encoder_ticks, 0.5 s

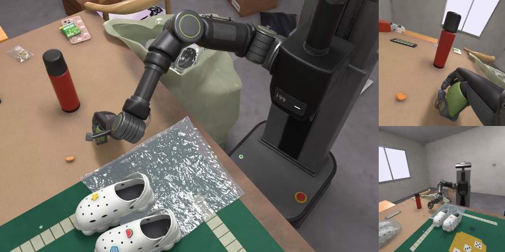R joints 124 37 33 76 85 89 -22, 550 -381 41, 34 -27 -90, -55 -84 5, 4, tips 18 35 97, 22 61 96, 6 50 68, -12 47 61, -26 44 56. Torso joints 484. Camera 878 260 982, -46 -39 -80, -65 76 1
3458,2474,2421,2912,3014,3055,1795,4,18,35,97,22,61,96,6,50,68,-12,47,61,-26,44,56,484

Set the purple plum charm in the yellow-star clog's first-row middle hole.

3594,2507,2467,2962,3014,3027,1559,2,18,37,96,22,60,96,6,50,68,-12,47,61,-26,45,56,484
